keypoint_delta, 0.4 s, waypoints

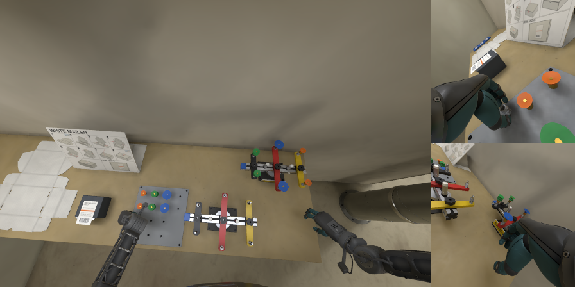R 427 783 -42, 0 100 1, -42 -1 91, 38, tips 15 20 124, 24 73 126, 6 74 125, -10 40 66. L -444 952 -17, 0 100 -2, 98 0 -18, 27, tips 15 -26 124, 24 -68 126, 6 -68 126, -10 -40 66. Base. Camera 1836, 0 92 40, 100 0 0

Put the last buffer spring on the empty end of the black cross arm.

R500500500498500504502500496t500500500i500501500m500500500r500500500 L500500500485500502516500497t500491500i500508499m500509499r500500499 B500500500
